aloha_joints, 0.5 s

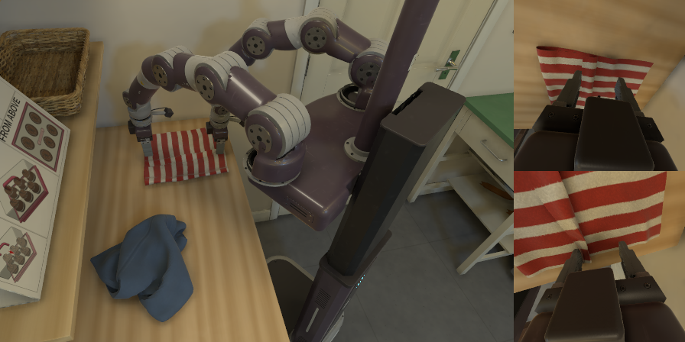R joints -24 69 28 64 -40 15 5, 489 -41 868, 18 -11 -98, 82 -54 21, 70. L joints 2 76 17 45 7 35 50, 604 187 921, 11 -7 -99, 83 -54 13, 64. Torso joints 906. Base. Camera -249 636 1755, 43 -55 -72, -73 -67 7
[0.026, 1.335, 0.291, 0.789, 0.127, 0.618, 0.872, 0.68, -0.415, 1.203, 0.496, 1.109, -0.696, 0.267, 0.092, 0.74, 0.906, 0.000, 0.000, 0.000]

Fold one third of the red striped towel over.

[0.026, 1.335, 0.291, 0.789, 0.127, 0.618, 0.872, 0.68, -0.402, 1.218, 0.475, 1.106, -0.683, 0.275, 0.064, 0.52, 0.906, 0.000, 0.000, 0.000]
